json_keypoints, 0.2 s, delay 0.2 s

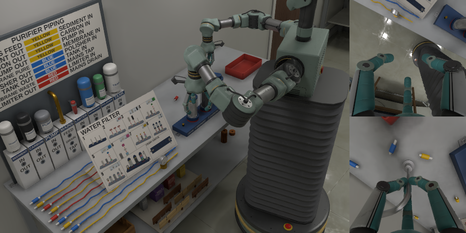R 581 -245 920, 1 0 -100, -13 99 0, 2, tips 0 -8 146, 9 5 146, -8 4 147. L 346 434 1121, 1 0 -100, 64 -77 1, 69, tips 0 43 147, 37 -21 147, -37 -21 147. Base. Camera -178 1556 2017, 39 -69 -60, -89 -45 -6
{"right": {"points": [579.9, -245.3, 1040.5, 582.1, -256.4, 920.5, 579.1, -234.2, 920.5], "thumb": [0.0, -8.2, 146.2], "index": [8.9, 4.9, 146.4], "middle": [-8.2, 4.2, 146.5]}, "left": {"points": [345.2, 434.2, 1241.4, 374.7, 399.6, 1121.6, 317.3, 468.0, 1121.1], "thumb": [0.0, 42.9, 146.5], "index": [36.8, -21.4, 146.8], "middle": [-36.7, -21.4, 146.8]}, "base": [0.0, 0.0, 0.000]}

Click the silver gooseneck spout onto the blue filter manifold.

{"right": {"points": [567.0, -234.3, 1087.1, 573.9, -254.6, 967.2, 561.1, -213.8, 967.1], "thumb": [0.0, 13.7, 131.9], "index": [-19.5, -10.7, 124.1], "middle": [19.3, -11.9, 123.3]}, "left": {"points": [344.9, 434.2, 1241.5, 374.6, 399.5, 1121.8, 316.8, 468.3, 1121.2], "thumb": [0.0, 42.7, 147.0], "index": [37.0, -21.6, 146.8], "middle": [-37.0, -21.6, 146.8]}}
